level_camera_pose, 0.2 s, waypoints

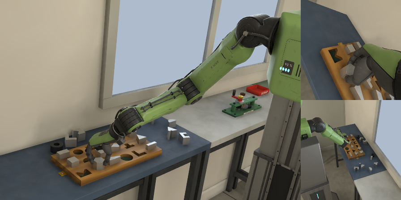R -101 733 1198, 4 99 13, -96 0 27, 30, tips 14 25 124, 24 70 126, 6 70 125, -10 43 56. Camera 786, 4 37 93, 99 -12 0
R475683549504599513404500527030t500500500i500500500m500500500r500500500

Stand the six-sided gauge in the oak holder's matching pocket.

R475684550504599513404500527016t503528491i498484496m499486495
